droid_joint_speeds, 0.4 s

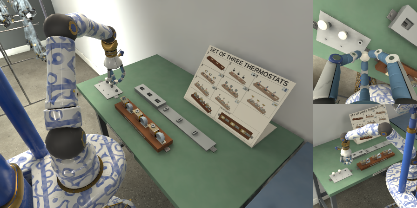R joints -70 36 -20 86 14 60 127, 344 437 943, 0 1 -100, 18 -98 -1, 20, tips 0 -17 146, 16 9 146, -16 9 146. Torso joints 512. Base. Camera 124 -490 1559, 34 68 -65, 89 -46 -2

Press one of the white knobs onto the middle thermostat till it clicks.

[0.09, -0.49, -0.11, 0.64, -0.13, -0.14, -0.18, 0.96, 0.000, 0.000, 0.000, 0.000, 0.000, 0.000, 0.000, 0.000, 0.000, 0.000, 0.000, 0.000, 0.000]
